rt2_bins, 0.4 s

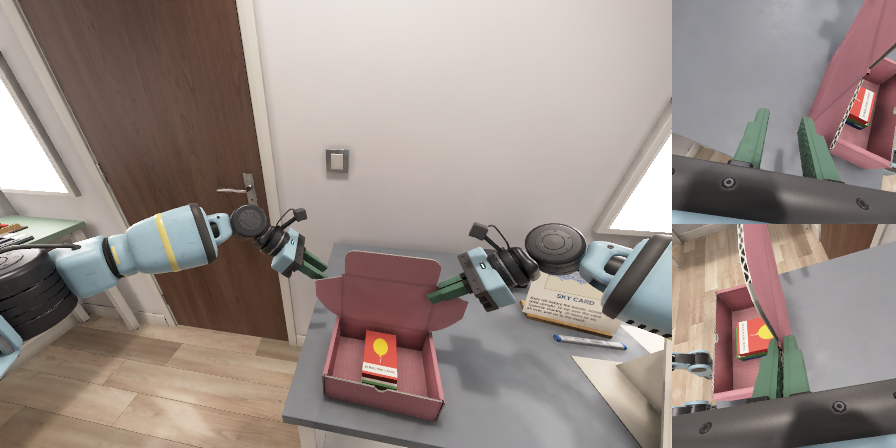R 577 -110 184, 0 76 -65, 100 0 0, 2. L 618 140 167, 20 -71 -68, -97 -26 -1, 30. Base. Camera 207 19 528, 86 18 -47, 20 -98 0

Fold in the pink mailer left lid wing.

0 128 128 128 128 128 128 255 100 124 128 127 128 128 181 128 128 128
